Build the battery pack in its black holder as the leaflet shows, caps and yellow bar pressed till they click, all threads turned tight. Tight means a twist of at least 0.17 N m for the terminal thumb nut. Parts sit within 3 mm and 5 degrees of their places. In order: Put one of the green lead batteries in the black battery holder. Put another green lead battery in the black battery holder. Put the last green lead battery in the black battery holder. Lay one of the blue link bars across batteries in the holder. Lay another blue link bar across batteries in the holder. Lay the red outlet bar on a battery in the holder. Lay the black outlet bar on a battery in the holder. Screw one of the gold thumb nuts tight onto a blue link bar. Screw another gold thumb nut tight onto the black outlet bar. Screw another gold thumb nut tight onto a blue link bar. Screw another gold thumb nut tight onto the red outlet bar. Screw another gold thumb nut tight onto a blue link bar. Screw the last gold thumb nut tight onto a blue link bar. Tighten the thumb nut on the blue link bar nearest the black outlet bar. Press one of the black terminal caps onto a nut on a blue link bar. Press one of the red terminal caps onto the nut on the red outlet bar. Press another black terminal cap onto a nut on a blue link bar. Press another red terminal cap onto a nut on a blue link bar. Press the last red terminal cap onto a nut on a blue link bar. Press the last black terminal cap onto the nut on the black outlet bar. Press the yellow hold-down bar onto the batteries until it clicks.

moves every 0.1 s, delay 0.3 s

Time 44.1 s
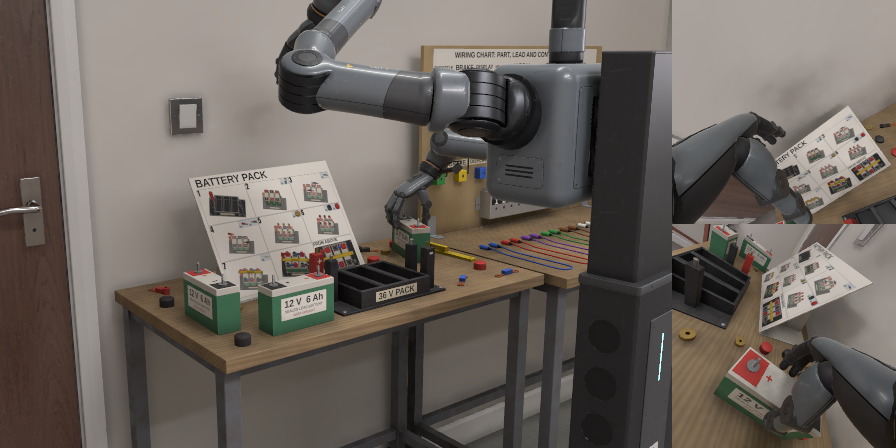C512 R548609754500600500404500472064t517507624i527587624m506587625r484588621e646560716 L484515681501600500570499428096t517513622i529394623m506393625r482393621e486511585

R500501500t500511500i499488500m500489500r501489500
Rt500511500i499487500m500488500r501488500
R501500500t500510500i499488500m500488500r501488500
R501499500t500505500i500497500m500499500r500499500
Rt502522496i499490498m500496498r500497499
Rt503538490i499482496m500492497r500495499
Rt504541487i498478494m500489496
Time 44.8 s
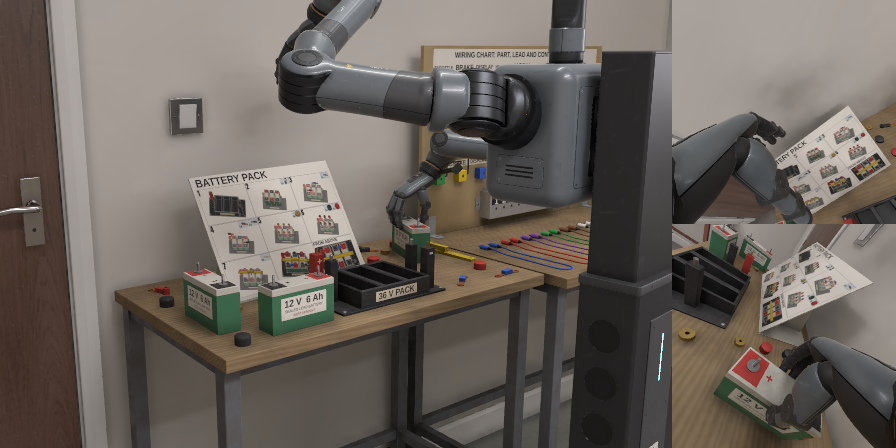C512 R548609753500600500404500472047t517513624i526577625m506577625r485577621e646560716 L484515681501600500570499428096t517513622i529394623m506393625r482393621e486511585

Rt504542486i498475493m500485496
Ri498474493
hold
hold
hold
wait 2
